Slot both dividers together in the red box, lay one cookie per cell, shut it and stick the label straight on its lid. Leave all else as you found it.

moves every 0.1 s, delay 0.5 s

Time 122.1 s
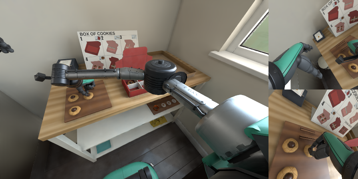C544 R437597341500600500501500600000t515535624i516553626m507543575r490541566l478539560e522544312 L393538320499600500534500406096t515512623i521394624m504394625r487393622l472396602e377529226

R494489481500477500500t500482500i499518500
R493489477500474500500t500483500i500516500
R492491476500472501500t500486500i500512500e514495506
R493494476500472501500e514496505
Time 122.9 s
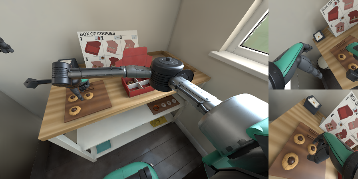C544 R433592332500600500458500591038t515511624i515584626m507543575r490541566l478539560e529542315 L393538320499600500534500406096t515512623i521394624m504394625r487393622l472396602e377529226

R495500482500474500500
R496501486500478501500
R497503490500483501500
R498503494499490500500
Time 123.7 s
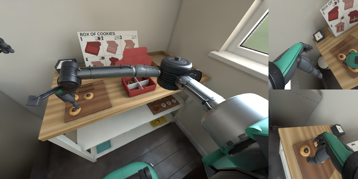C544 R428591316500600501408500539043t515507624i515587626m507543575r490541566l478539560e536544317 L393538320499600500534500406096t515512623i521394624m504394625r487393622l472396602e377529226

R502510498t500505500i500499500e501501501
R504519498t500506500i500498500
R503522499t500506500
R501517499t500504500i500498500
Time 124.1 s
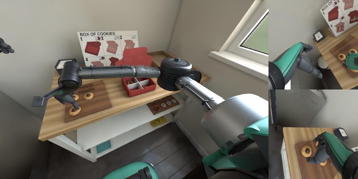C544 R428591316500600500406500535043t515507624i515587626m507543575r490541566l478539560e536544317 L393538320499600500534500406096t515512623i521394624m504394625r487393622l472396602e377529226

R500510499t500503500i500497500
Rt500503500
Rt500503500i500497500
Rt500503500i500496500
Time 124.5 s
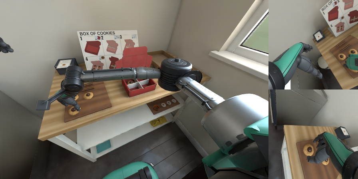C544 R429597315500600500406500535037t515512624i515585626m507543575r490541566l478539560e537546317 L393537320499600500534500406096t515512623i521394624m504394625r487393622l472396602e377529226

Rt500503500i500496500
Rt500503500i500495500
Rt500504500i500494500
Ri500494500
Rt501501500i501497500
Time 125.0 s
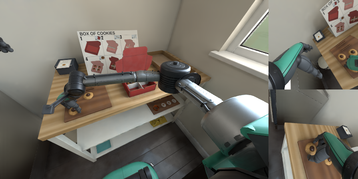C544 R429600315500600500406500535031t515516624i515582626m507543575r490541566l478539560e537547317 L393537320499600500534500406096t515512623i521394624m504394625r487393622l472396602e377529226

Rt501503499i501496499m500500498r500500498l501500498
Rt501505499i501494499m500500497r500500497
Rm500500497r500500497l501500497
R500500498m500500497r500500497
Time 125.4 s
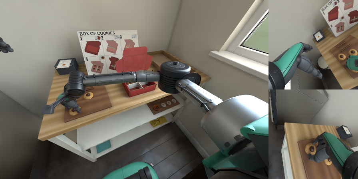C544 R429600315500600500406500535026t515519625i515576626m507543575r490541566l478539560e537547317 L393537320499600500534500406096t515512623i521394624m504394625r487393622l472396602e377529226

R496500490
R493500482l500501499
R492500480500499500500
R493499484
R496499490
hold
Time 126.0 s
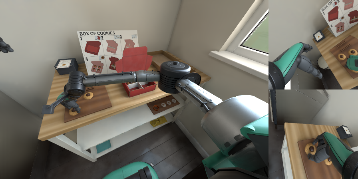C544 R429600315500600500406500535025t515519624i515575626m507544571r490540562l479539557e536547316 L393537320499600500534500406096t515512623i521394624m504394625r487393622l472396602e377529226

hold
R500500500
hold
hold
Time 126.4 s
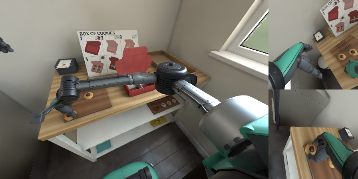C544 R426600307500600500406500534025t515519624i515575626m507544570r490541562l479540556e533548316 L393537320499600500534500406096t515512623i521394624m504394625r487393622l472396602e377529226

R499500497
R499500495
R498500493
R498500493
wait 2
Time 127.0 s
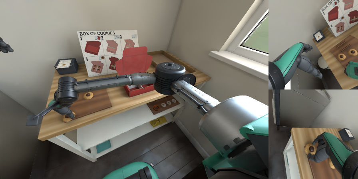C544 R426600307500600500406500534025t515519624i515574626m507544570r490541562l479540556e532548315 L393537320499600500534500406096t515512623i521394624m504394625r487393622l472396602e377529226

hold
Rt500502500i500498500
R500499499t499500500i500499500
R500500499t500499500i500501500
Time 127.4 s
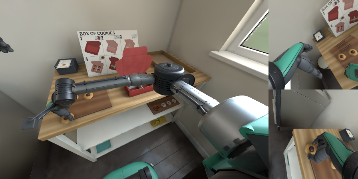C544 R425600304500600500406500534025t515519624i515574626m507544570r490541562l479540556e531548315 L393537320499600500534500406096t515512623i521394624m504394625r487393622l472396602e377529226

R500502500t500498500i500502500
R500504500t500498500i500503500
R500506500t500497500i500503500
R500507500t500493500i500508500m500500502r500500502l500500501
R501506500t500492500m500500503l500500502
R500504500t501494500m500500503r500500502
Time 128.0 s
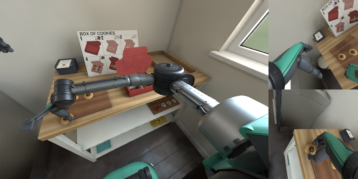C544 R425600304500600500406500534027t515518624i515576626m507544570r490541562l479540556e531548315 L393537320499600500534500406096t515512623i521394624m504394625r487393622l472396602e377529226

Rt500499500i500500499r500500502l500500502
Rt500502500i500499500m500500501r500500502
Ri500499500
Rl500499501
